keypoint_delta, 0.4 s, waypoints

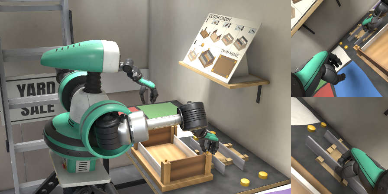R 311 811 1496, 5 100 7, 81 -8 57, 0, tips 16 40 123, 20 56 126, 5 53 125, -13 51 122, -28 51 109. L 25 632 1703, 0 100 0, -97 0 -22, 30, tips 15 -25 125, 21 -70 126, 4 -70 125, -13 -69 121, -28 -72 109. Base. Camera 1660, 1 34 94, 100 -2 0

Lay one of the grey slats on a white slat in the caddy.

R500494500501501500500501501t504532482i500477489m500489494r501494497l500501500 L500500500495500500504501501t500500500i500500500m500500500r500500500l500501500 B500500500
